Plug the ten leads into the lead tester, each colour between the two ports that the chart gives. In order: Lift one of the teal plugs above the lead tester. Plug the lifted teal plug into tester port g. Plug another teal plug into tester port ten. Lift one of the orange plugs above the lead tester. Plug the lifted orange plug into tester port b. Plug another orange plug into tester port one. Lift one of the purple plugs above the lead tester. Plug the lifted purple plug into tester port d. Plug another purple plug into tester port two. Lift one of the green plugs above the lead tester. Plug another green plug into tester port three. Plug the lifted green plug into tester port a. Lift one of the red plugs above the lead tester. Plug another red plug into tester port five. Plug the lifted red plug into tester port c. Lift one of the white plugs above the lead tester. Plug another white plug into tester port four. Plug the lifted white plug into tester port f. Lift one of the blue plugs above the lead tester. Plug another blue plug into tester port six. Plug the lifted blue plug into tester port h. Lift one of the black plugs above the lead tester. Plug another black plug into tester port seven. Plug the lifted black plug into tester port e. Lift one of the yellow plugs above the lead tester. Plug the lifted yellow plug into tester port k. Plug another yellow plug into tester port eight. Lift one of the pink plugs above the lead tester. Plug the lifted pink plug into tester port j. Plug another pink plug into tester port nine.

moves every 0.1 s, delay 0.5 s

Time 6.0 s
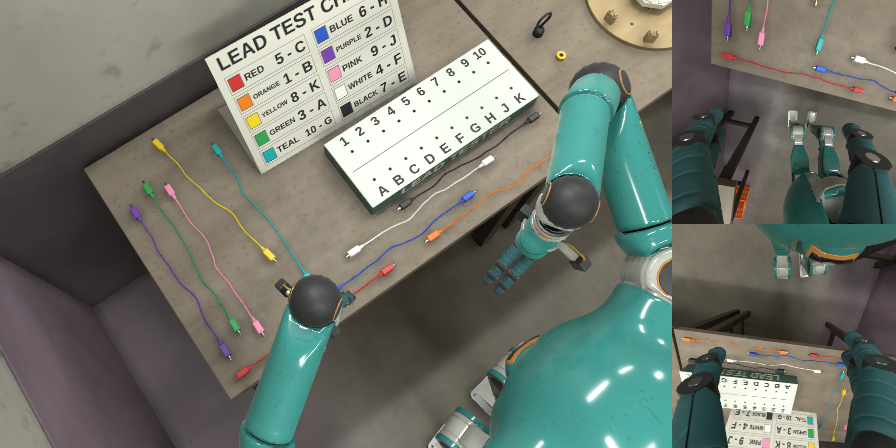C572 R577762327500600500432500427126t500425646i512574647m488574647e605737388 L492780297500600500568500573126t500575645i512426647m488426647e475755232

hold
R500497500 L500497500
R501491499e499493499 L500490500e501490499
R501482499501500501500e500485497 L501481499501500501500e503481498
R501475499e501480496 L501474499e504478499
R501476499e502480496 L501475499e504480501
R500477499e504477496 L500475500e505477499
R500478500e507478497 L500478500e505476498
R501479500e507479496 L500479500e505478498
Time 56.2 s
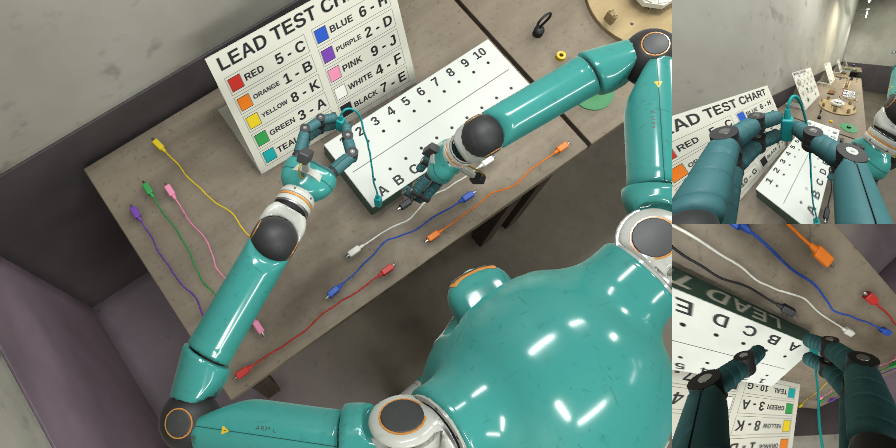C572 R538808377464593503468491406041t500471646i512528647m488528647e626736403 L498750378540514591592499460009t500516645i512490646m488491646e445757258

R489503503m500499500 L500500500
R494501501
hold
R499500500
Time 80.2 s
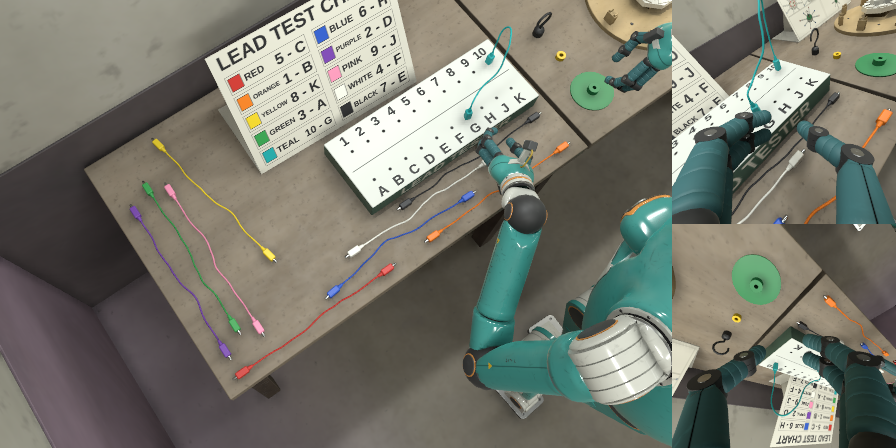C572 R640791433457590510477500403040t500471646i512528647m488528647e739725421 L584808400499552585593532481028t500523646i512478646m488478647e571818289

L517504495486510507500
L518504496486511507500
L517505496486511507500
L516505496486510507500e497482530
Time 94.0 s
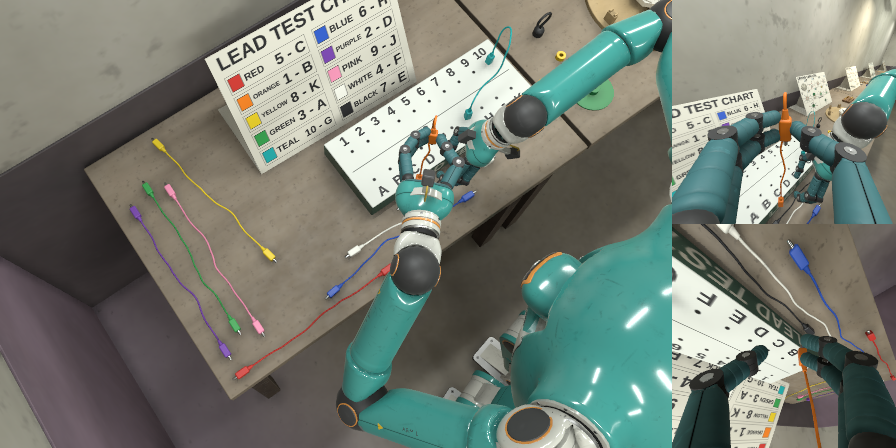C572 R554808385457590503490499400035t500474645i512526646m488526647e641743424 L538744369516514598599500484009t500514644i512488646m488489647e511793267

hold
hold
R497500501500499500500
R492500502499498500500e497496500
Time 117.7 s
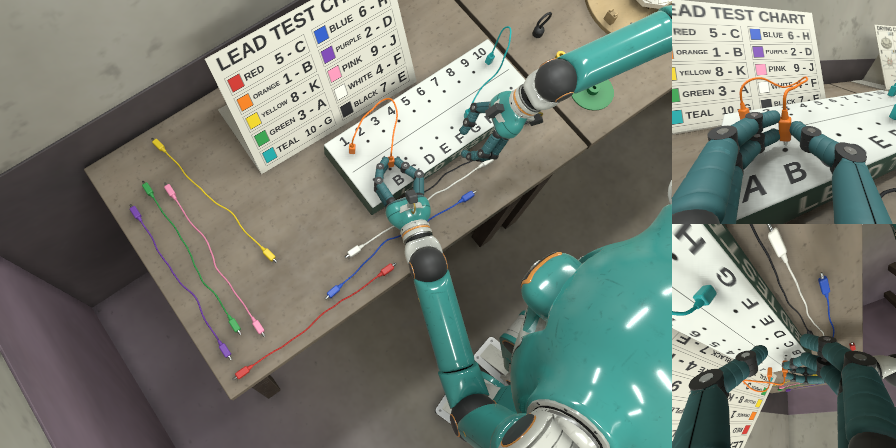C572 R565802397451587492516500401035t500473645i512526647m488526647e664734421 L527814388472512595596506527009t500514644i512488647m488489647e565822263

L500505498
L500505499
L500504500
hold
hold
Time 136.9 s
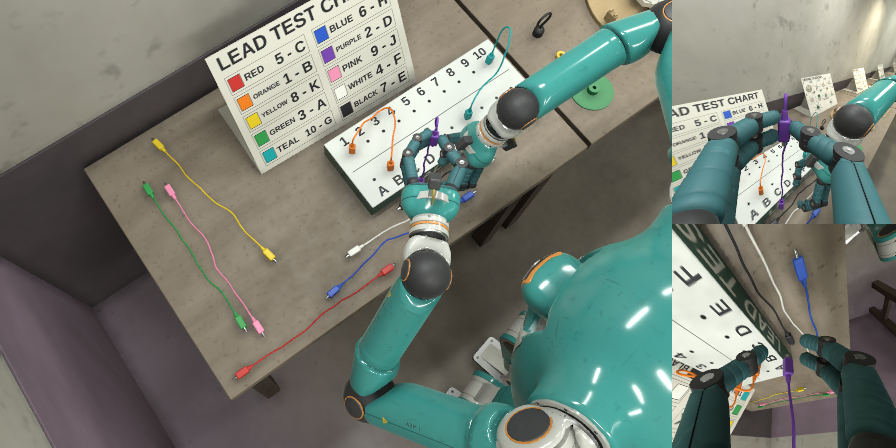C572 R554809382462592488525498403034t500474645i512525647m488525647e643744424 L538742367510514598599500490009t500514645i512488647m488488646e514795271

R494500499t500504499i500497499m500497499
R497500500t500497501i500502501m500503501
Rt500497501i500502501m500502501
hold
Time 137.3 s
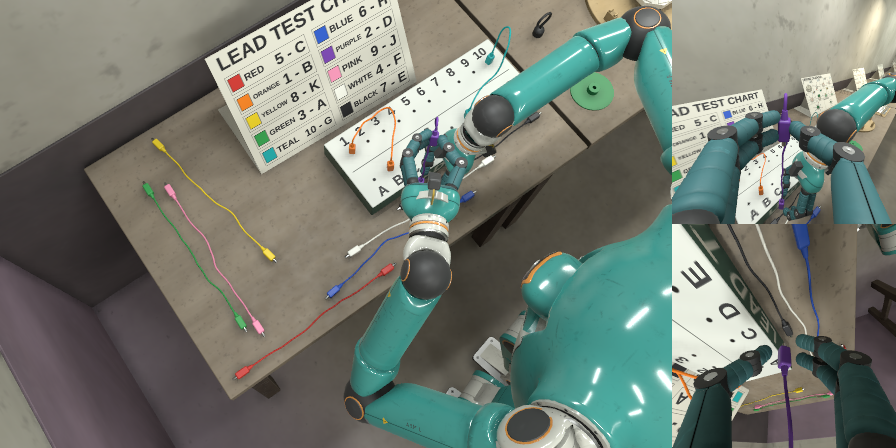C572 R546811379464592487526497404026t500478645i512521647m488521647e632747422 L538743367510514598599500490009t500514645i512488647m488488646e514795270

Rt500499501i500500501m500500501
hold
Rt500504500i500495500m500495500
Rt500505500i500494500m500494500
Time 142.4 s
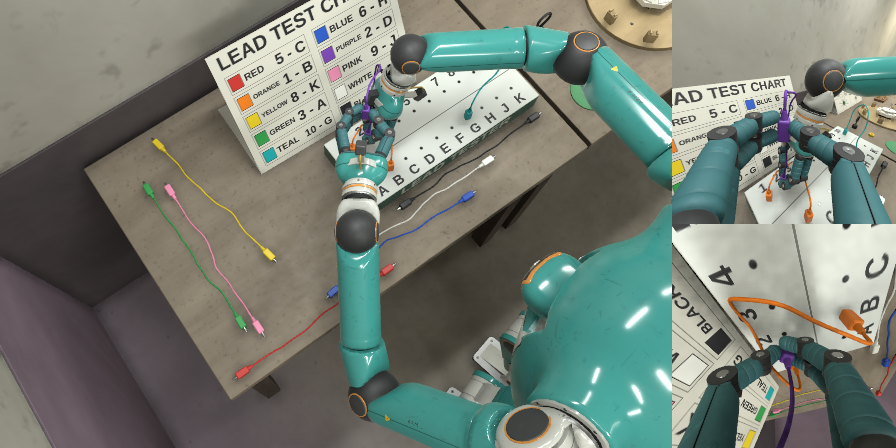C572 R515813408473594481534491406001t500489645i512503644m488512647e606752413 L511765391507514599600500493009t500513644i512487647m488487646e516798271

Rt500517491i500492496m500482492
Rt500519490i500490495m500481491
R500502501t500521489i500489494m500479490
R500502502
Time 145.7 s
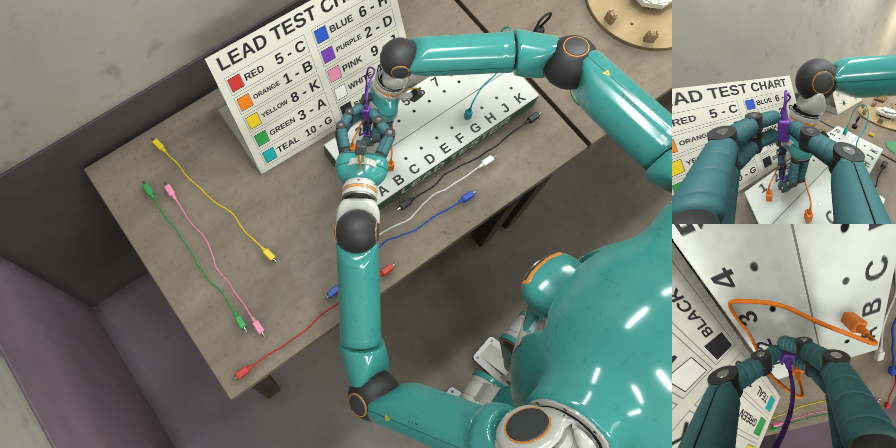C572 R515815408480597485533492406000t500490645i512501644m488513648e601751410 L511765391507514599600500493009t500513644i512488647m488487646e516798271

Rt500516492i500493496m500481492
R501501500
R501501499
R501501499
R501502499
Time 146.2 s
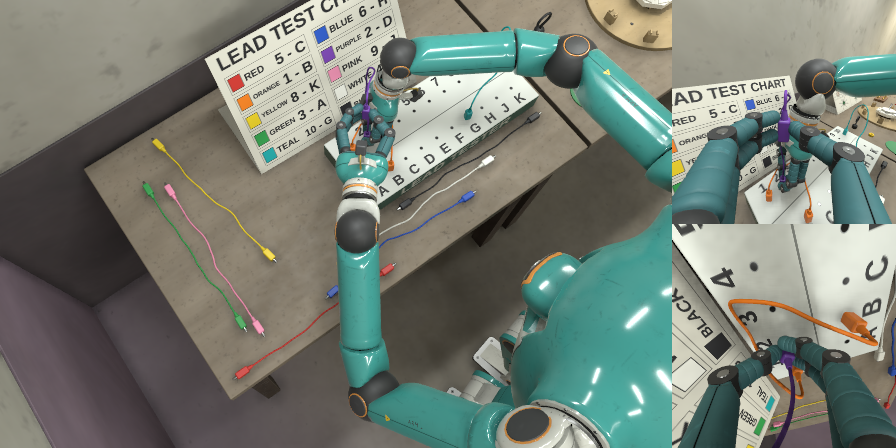C572 R515815408480597485533492406000t500490645i512501644m488513648e601750410 L512765391507514599600500493009t500513644i512488647m488487646e516798271

R500503500
R500504500
hold
hold
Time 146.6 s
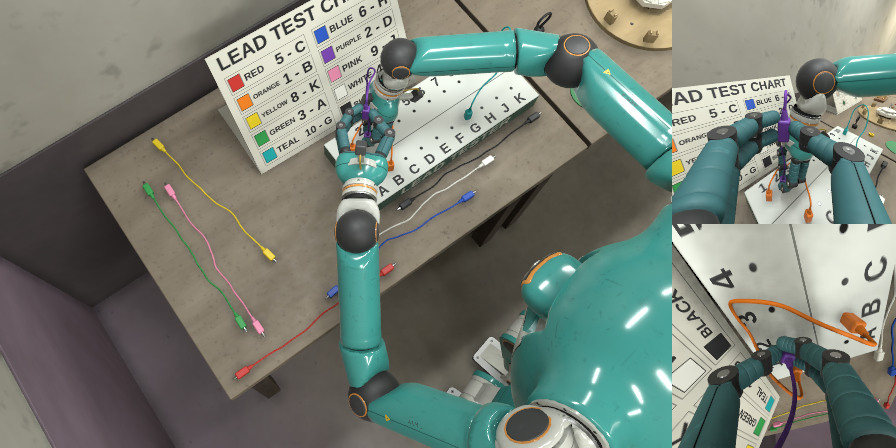C572 R515815407480597485533492406000t500490644i512500643m488513648e601750410 L511765391507514599600500493009t500513644i512488647m488487646e516798271

hold
R502503500
hold
R502503500
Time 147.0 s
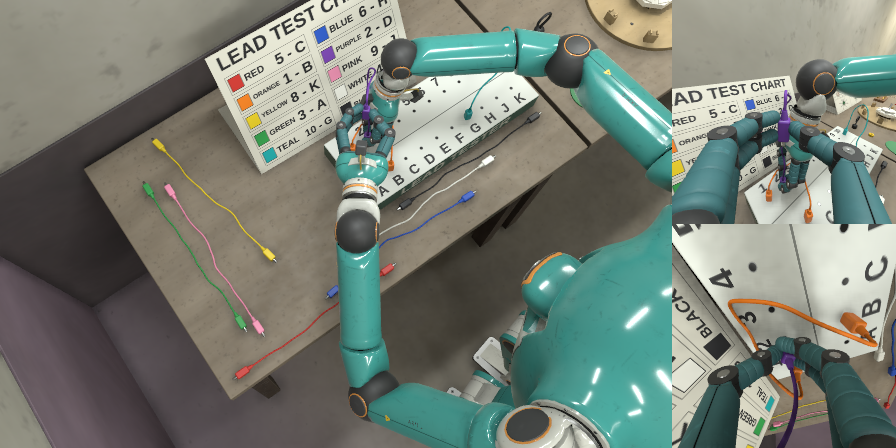C572 R515815407480597485533492406000t500491644i512499642m488513648e601750410 L512765391507514599600500493009t500513644i512488647m488487646e516798271

R502504500
R502505500
hold
hold
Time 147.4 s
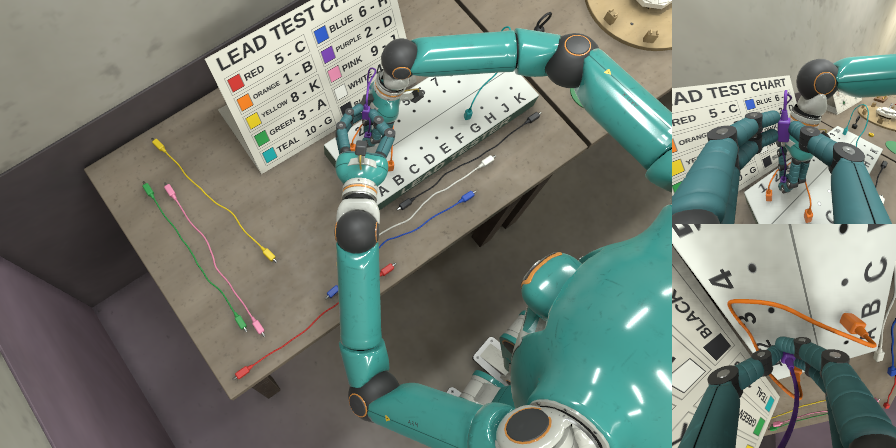C572 R516815407480597485533492406000t500491644i512499642m488513648e601750411 L512765391507514599600500493009t500513644i512488647m488487646e516798271

R501502500
R501499500 L499501500
R501498500 L498503498
L497506495
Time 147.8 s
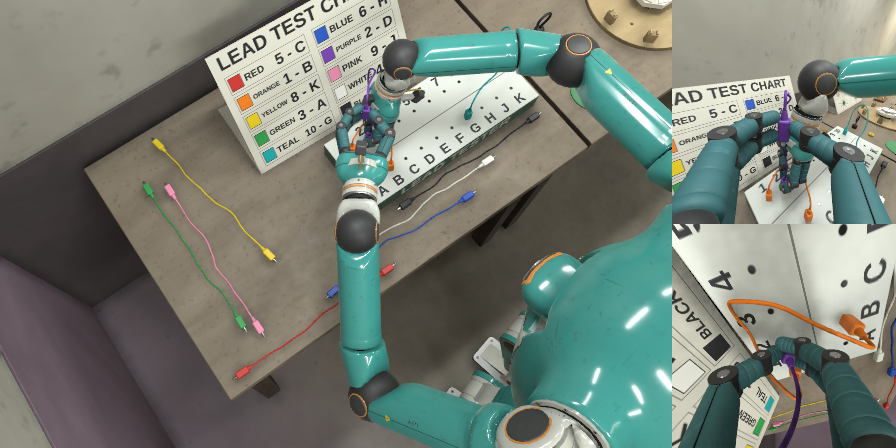C572 R516815407479597485533492406000t500491644i512499642m488513648e602750411 L512765391507514599600500493009t500513644i512488647m488487646e516798271

L495512490500501500500
Rt500512494i500498499m500483493 L492518485
Rt500510496i500500501m500485494 L490524481500502500500
L488527479500503500500
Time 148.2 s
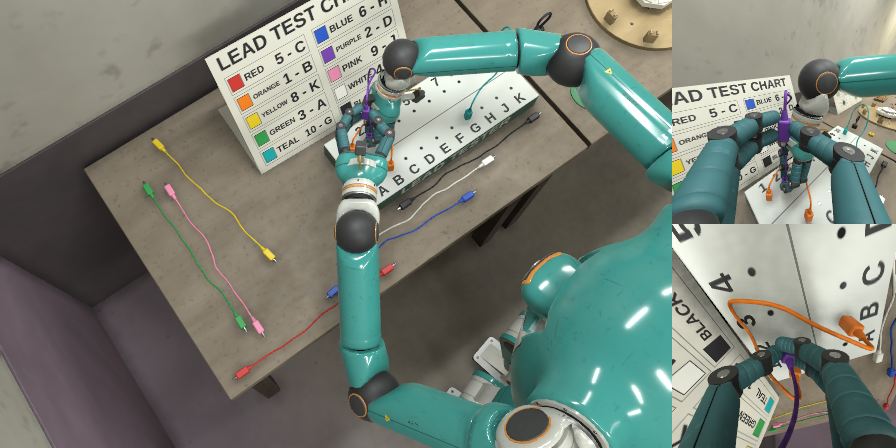C572 R516815407480597485533492406000t500491644i512499642m488513648e602750411 L511766391507514599600500493009t500513644i512488647m488487646e516798271

L488528479500503500500
L488527480500502500500
L487527479499502500500
L487528478499503500500
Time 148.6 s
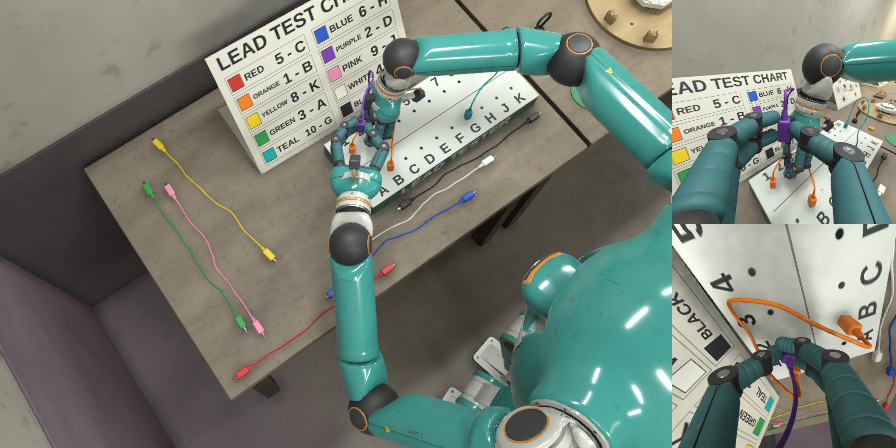C572 R516815407480597485533492406000t500491644i512499642m488513648e602750411 L509772386508514599600500492009t500513644i512488647m488487646e516800266

L487528478
L487527479500502500500
L490523482500502500500
L493518486499502500500
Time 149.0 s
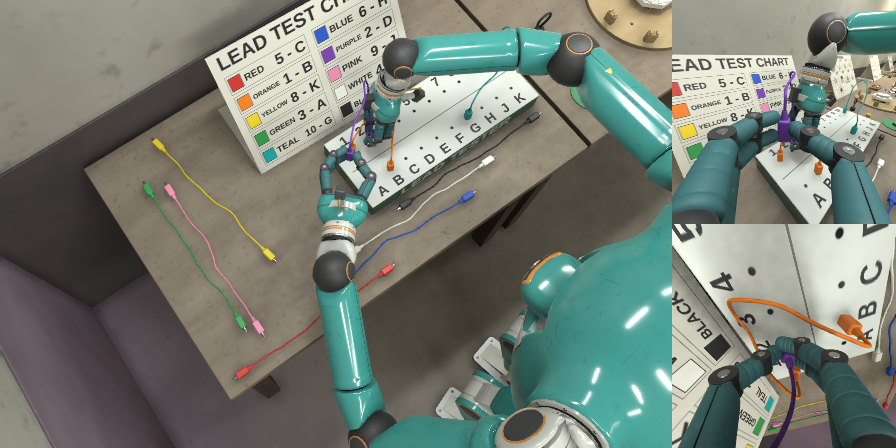C572 R516814407480597485533492406000t500490645i512499643m488513648e602750411 L504784377512515598599500488009t500513644i512488647m488487646e516802254

L495512491
L496507495
L498504498
hold
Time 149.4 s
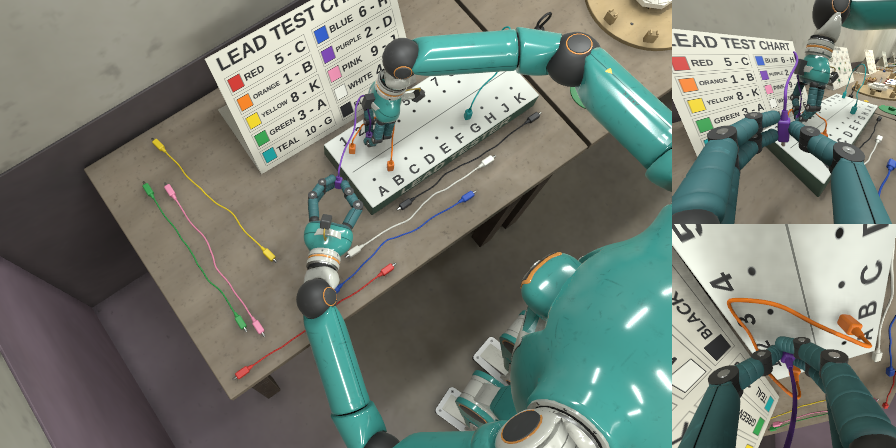C572 R516814407480597485533492406000t500490645i512499643m488513648e602750411 L498795367515515598599500485009t500513644i512488647m488487646e518804244

L500500500
hold
R500500500501499499500
R499498501502500496500
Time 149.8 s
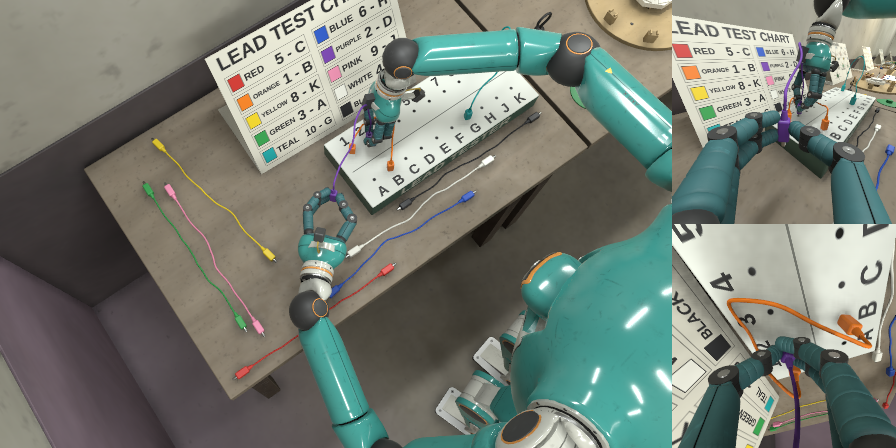C572 R516814407480597485533492406000t500490645i512499643m488513648e602750411 L496800364516516597599500483009t500513644i512488647m488487646e520805241

R498496502503500493500
R498498501503500494500
hold
hold
R500501500
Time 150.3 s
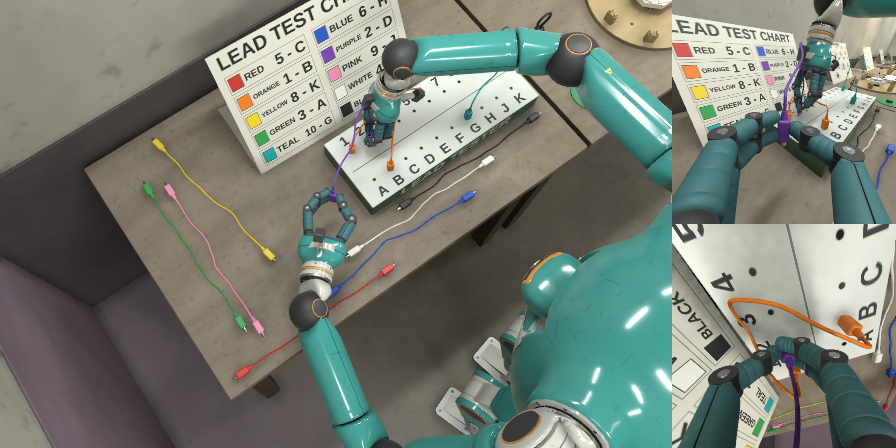C572 R516814407482597485534492406000t500490645i512499643m488513648e602750411 L497800364516516597599500483009t500513644i512488647m488487646e520805241

hold
hold
hold
R500501500
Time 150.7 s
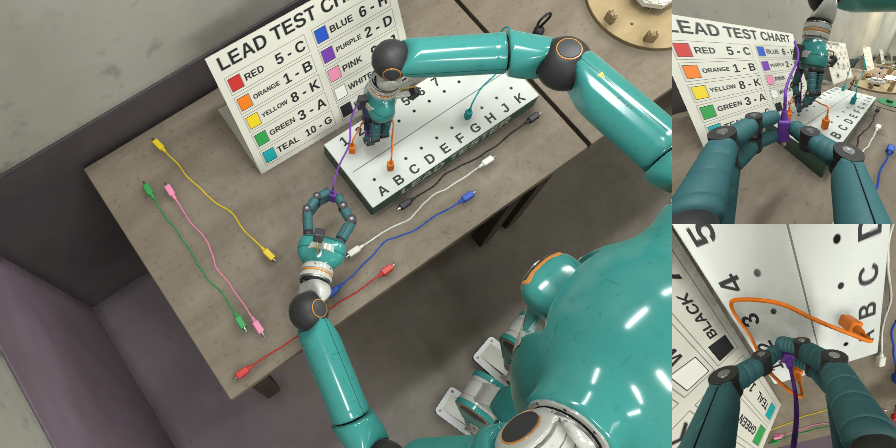C572 R516814408488599489533493406000t500490645i512499643m488513648e597748408 L496800364516516597599500483009t500513644i512488647m488487646e520805241

R501503500
R501504500
R501504500
R500503500
Rt500512495i500498499m500484494
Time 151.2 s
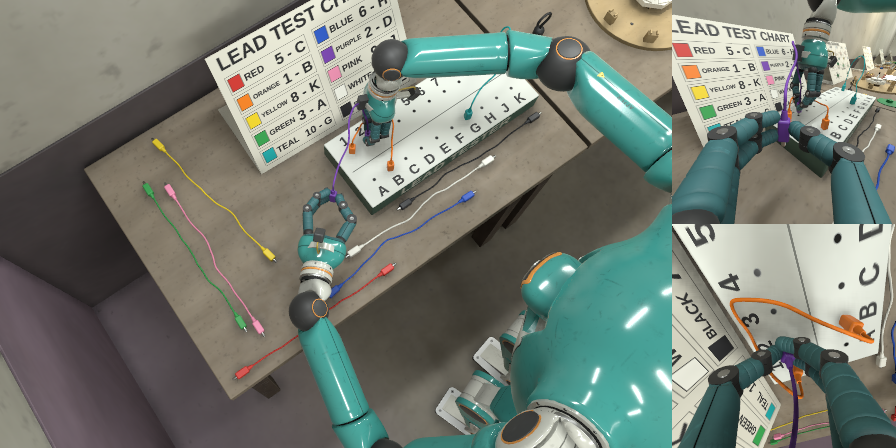C572 R516814408488599489533493406000t500490645i512499643m488513648e597748408 L496800364516516597599500483009t500513644i512488647m488487646e520805241

Rt500513494i500497498m500482493
Rt500515492i500495497m500481492
R501502501t500518491i500493497m500478491
R501503501t500519490i500492496m500477490
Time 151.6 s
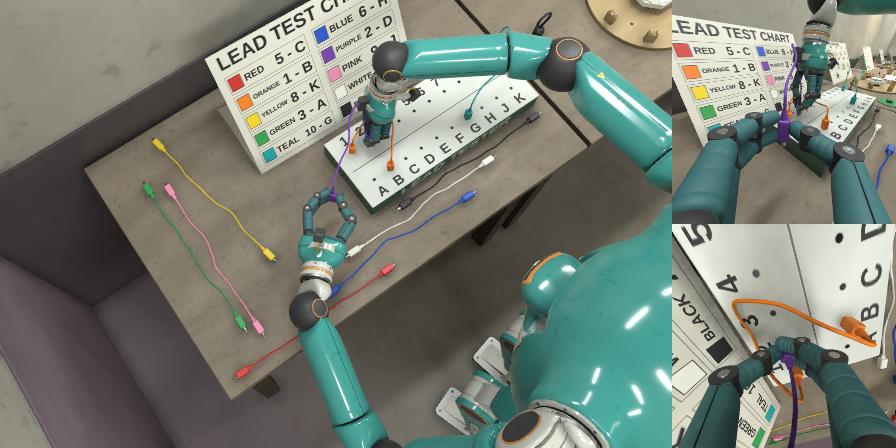C572 R516815408488599489533493406000t500490645i512499643m488513648e597749408 L496800364516516597599500483009t500513644i512488647m488487646e520805241

R500504502
R500505502
R501506501t500519490
R501506501
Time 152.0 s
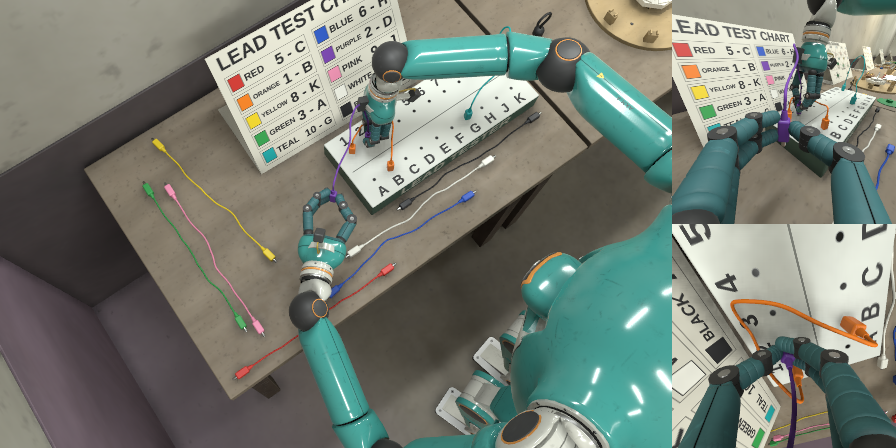C572 R516815408488599488533493406000t500491644i512499643m488513648e597749408 L496800364516516597599500483009t500513644i512488647m488487646e520805241

R501507502
R501508502
R501509501
R501509501
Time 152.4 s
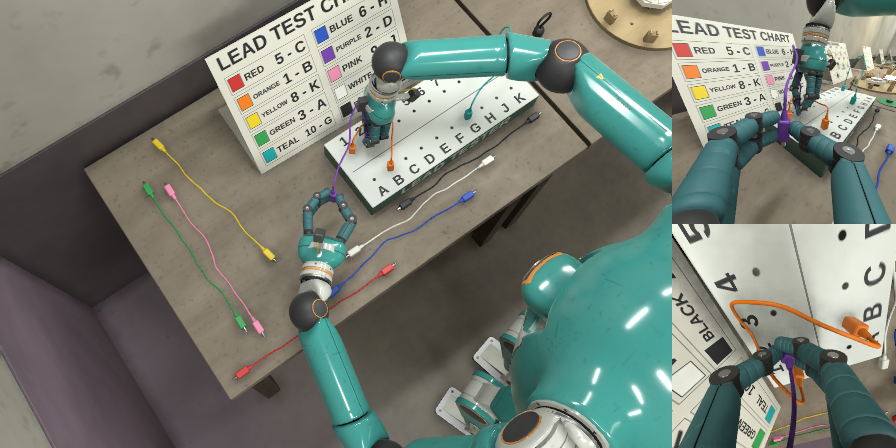C572 R516816408487599488533493406000t500492644i512498643m488513648e597749408 L497800364516516597599500483009t500513644i512488647m488487646e520805241

R501508501
hold
hold
R501508501
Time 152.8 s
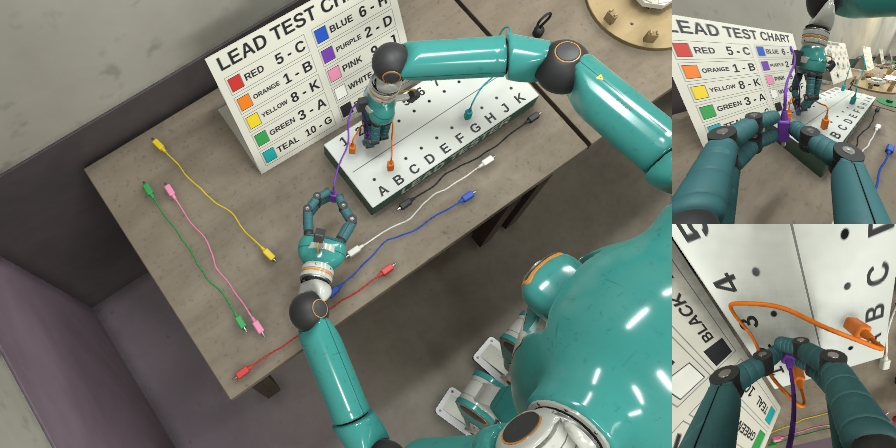C572 R515817408487598488533493406000t500492644i512498643m488514648e597750407 L497800363516516597599500483009t500513644i512488647m488487646e520805241

hold
R501506501
R501503501
R501501501
R501498501
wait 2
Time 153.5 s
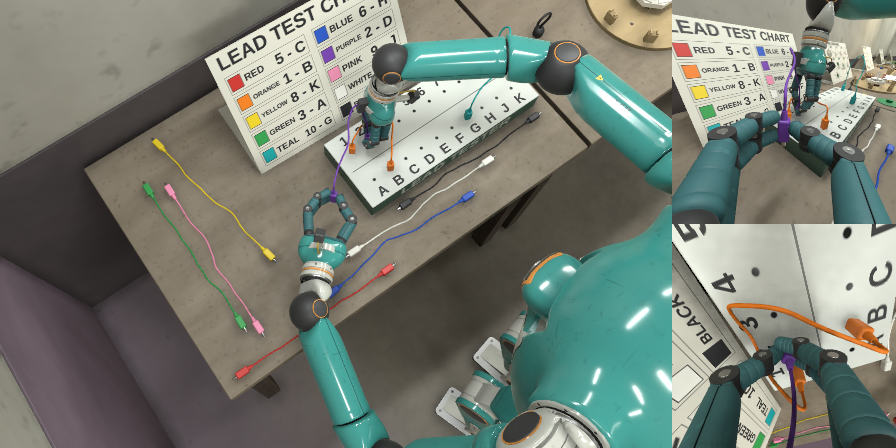C572 R515817408487598488533493406000t500492644i512498643m488514648e597750407 L497800363516516597599500483009t500513644i512488647m488487646e520805241

R500499501
Rt500517491i500494497m500477490
R500501501t500516492i500495498m500478491
Rt500515492i500496498m500480491
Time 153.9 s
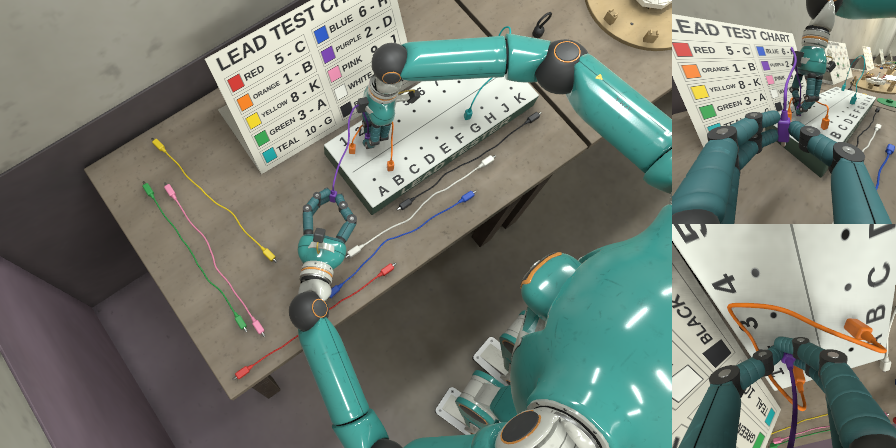C572 R516817408488599488533493406000t500492644i512498643m488514648e597750408 L496800364516516597599500483009t500513644i512488647m488487646e520805241

R501501501t500505497i500505501m500489495
Rt500492500i500515503m500502498
Rt500486501i500522503m500508498
Rt500485501i500522503m500508498
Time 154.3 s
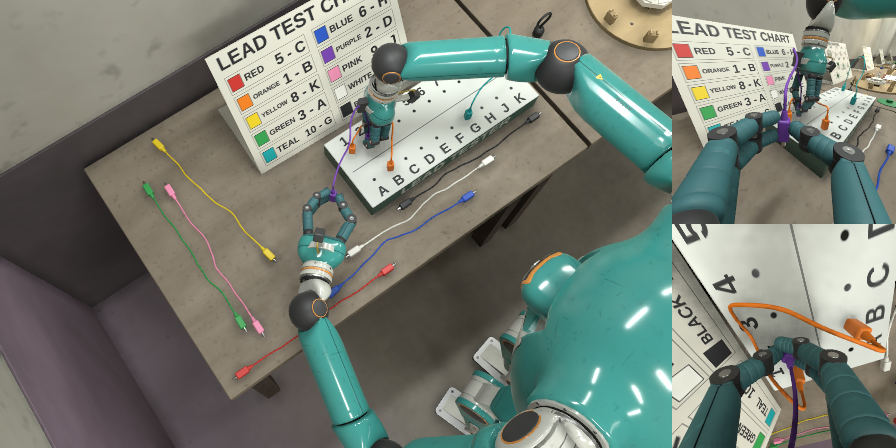C572 R516817408488599488533493406000t500492644i512498643m488514648e597750408 L496800364516516597599500483009t500513644i512488647m488487646e520805241

Rt500490501i500515502m500508499
R500501499t500497500i500506501m500503500
hold
R500499500
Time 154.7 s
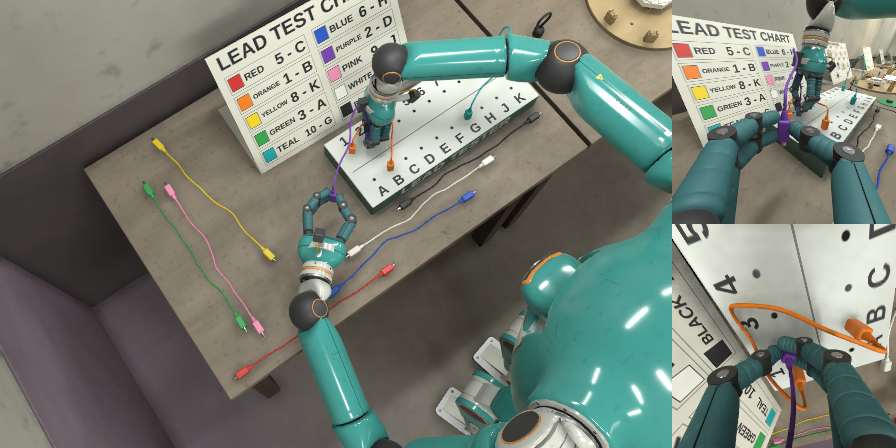C572 R516817408488599489533493406005t500488644i512505644m488515647e597750408 L496800364516516597599500483009t500513644i512488647m488487646e520805241

R501495500
R503488501m500499500
R505480502
R510474502500500501500e514484510
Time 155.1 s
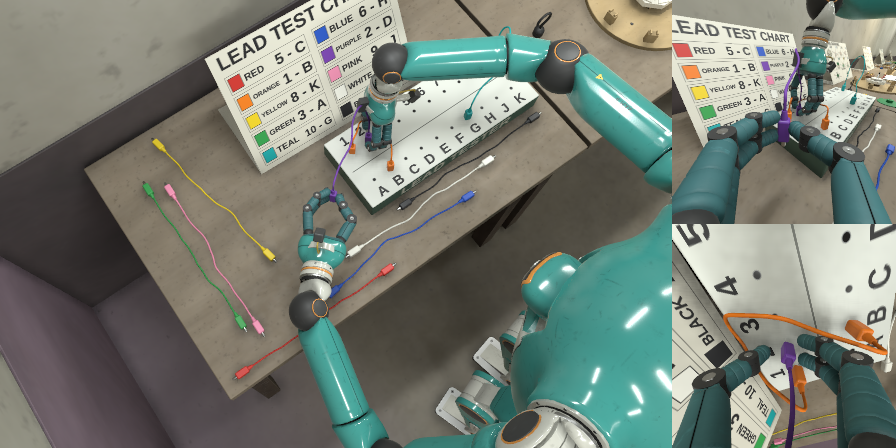C572 R516817408488599489533493406029t500476645i512523647m488523646e597750408 L496800364516516597599500483009t500513644i512488647m488487646e520805241

R519474501499502503500e526483517
R528477501499504504500t500499501m500501501 L502499500
R535484501500505506500 L505498501
R538487500500506507500t500499500i500501500m500501500 L510494503500498500500
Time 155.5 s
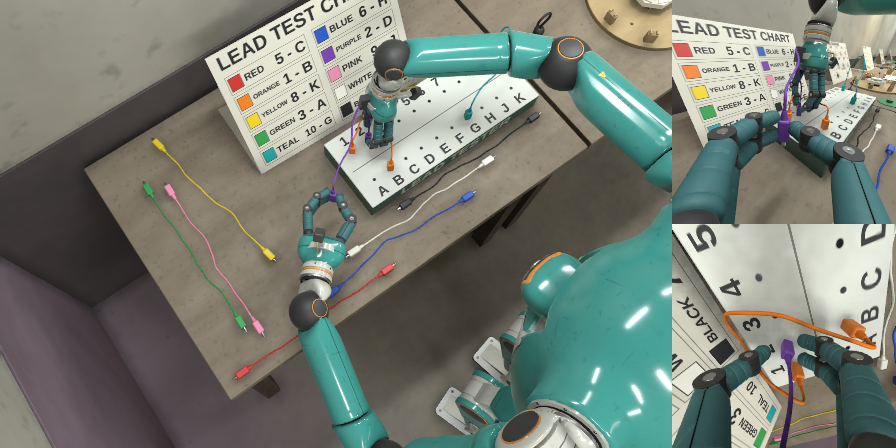C572 R517814408488599489533493406029t500477645i512523647m488522646e598749408 L496800364516516597599500483009t500513644i512488647m488487646e520805241

R540488499499506508500m500501500 L517489507501496500500
R540488498499505508500t500499500i500502500 L523485511501495501500
R541492498499505507500t500499500i500501500m500501500 L527481513500495501500
R541496497499505506500t500499500i500501500m500501500 L530479515500494500500
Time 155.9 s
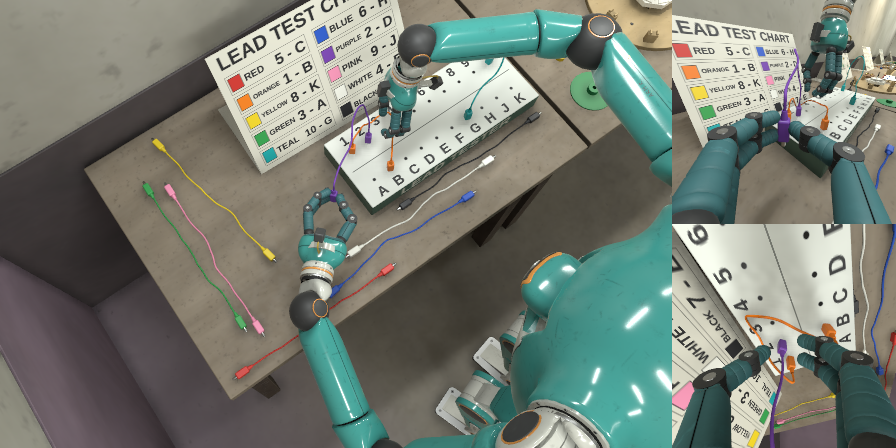C572 R526803409482598489529495404029t500476646i512523647m488523647e608742415 L497800364516516597599500483009t500513644i512488647m488487646e520805241

R541501496500505506500t500499500 L531479516501494500500
R541504495500504506500t500499500i500501500m500501500 L531483516501493500500
R541505495499504505500 L530489517501493500500
R541505495499504505500t500499500i500501500m500501500 L529496519501493501500
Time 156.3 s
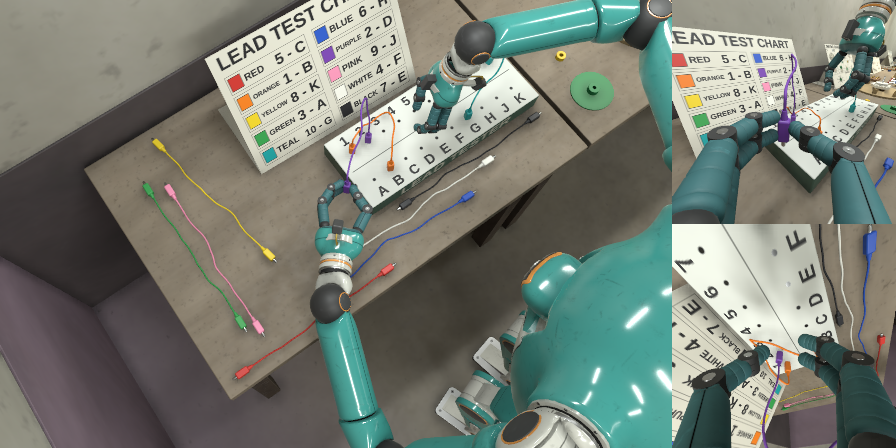C572 R541798409471595491522498402031t500476645i512524647m488523647e632739423 L503795367512515598599501488009t500513644i512488647m488487646e521805241

R540505494500504506500 L528502522501493501500
R538505494500504505500 L529505524500493500500
R532505495499503504500 L529507525500493500500
R523503497499502503500 L525507521500494501500e533505520
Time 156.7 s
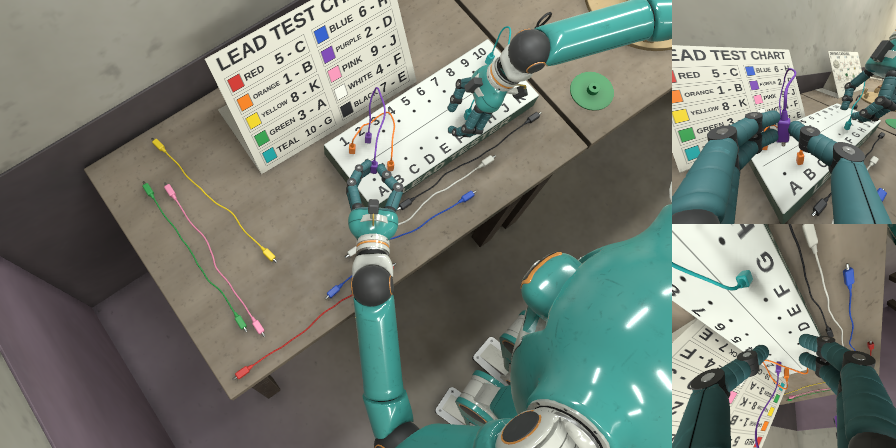C572 R558798408461592494515499401033t500475646i512524647m488524647e655735423 L516787374503515599600501497009t500513644i512488647m488487646e528811250

R511502499 L513504511e502500506
L503501503e477495496
R499500500 L499501500e468492492
Le467490493
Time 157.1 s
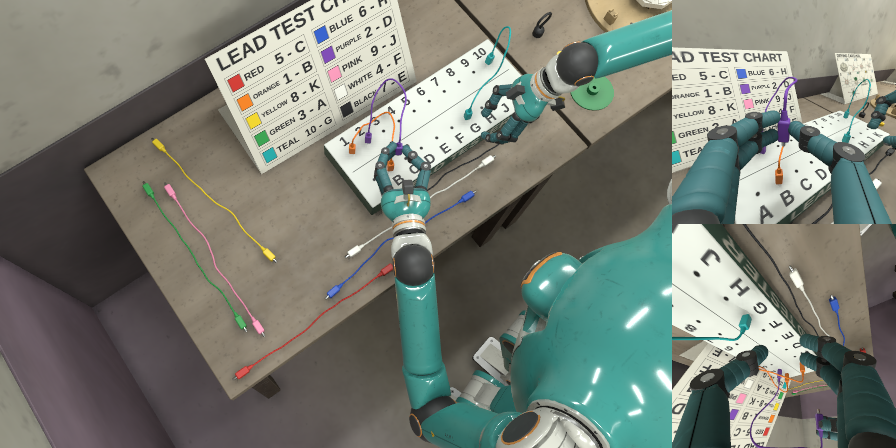C572 R577800406453588496508500400034t500474646i512525647m488525647e674728417 L530787384491513599600501509009t500513644i512488647m488487646e545818263

R501500500t500499500i500501500m500501500 L501501501e472490495
R503500499500501501500 L508508509501497500500e500499505
R506501499 L516517518501494500500e532508514
R506501499 L520526521501492500500i500511495m500507497e551512516
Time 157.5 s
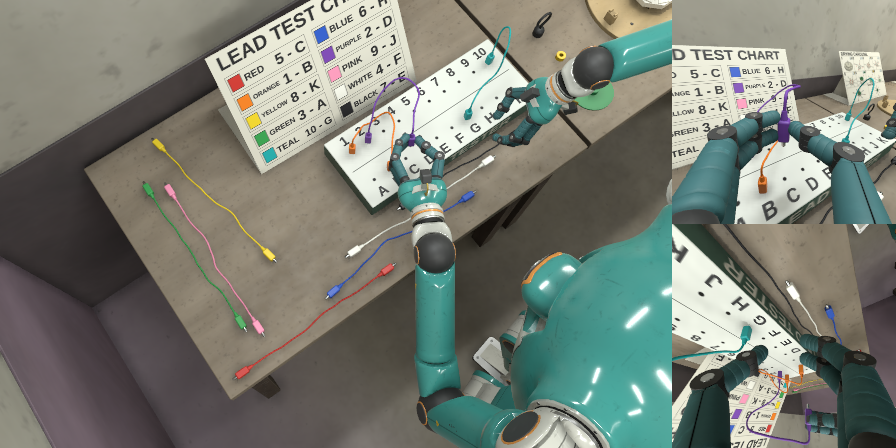C572 R582801405451587496507499400034t500474646i512525647m488525647e680724414 L535789389487513598599502513009t500513644i512488647m488487646e549818267

L517529520501490501500m500507498e556510514
L513533516500491501500t500492497e552507510
L509533513500493501500t500491497e544503507
L506530508501496500500i500510496m500506498e531501502
